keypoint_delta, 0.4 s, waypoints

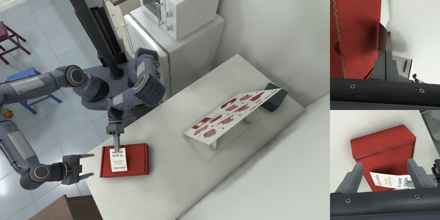R -394 780 83, 39 88 26, -2 -28 96, 75. L -282 795 157, 6 31 -95, 2 -95 -31, 0. Base. Camera 920, -6 91 41, 100 6 0

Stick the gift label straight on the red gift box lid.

R500500500500500500500500500 L499523504 B500500500
